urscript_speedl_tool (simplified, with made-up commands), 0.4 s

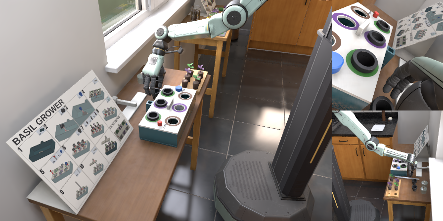R -55 674 1073, 0 100 0, -48 0 -88, 62, tips 20 16 149, 30 96 150, 8 96 150, -13 48 79. Base. Camera 730, 0 60 80, 100 1 0

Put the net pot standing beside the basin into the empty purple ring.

speedl(in_tool([0.000, 0.001, 0.024, -0.01, 0.01, 0.00]), a=5)
rq_move(118)
set_thumb([0.000, 0.000, 0.000])
set_index([0.000, 0.000, 0.000])
set_middle([0.000, 0.000, 0.000])
set_ring([0.000, 0.000, 0.000])
set_base([0.000, 0.000, 0.000])
